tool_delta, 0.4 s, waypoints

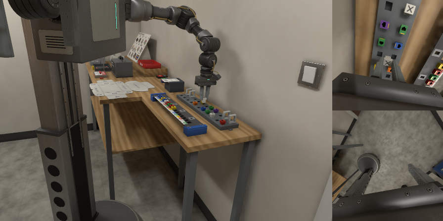R -160 32 310, 0 100 0, -24 0 -97, 110. L 226 398 1216, 0 100 0, -93 0 -37, 22. Base. Camera 479, 1 37 93, 100 -3 0

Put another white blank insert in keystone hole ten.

R500500500 L523625500500500500490 B500500500
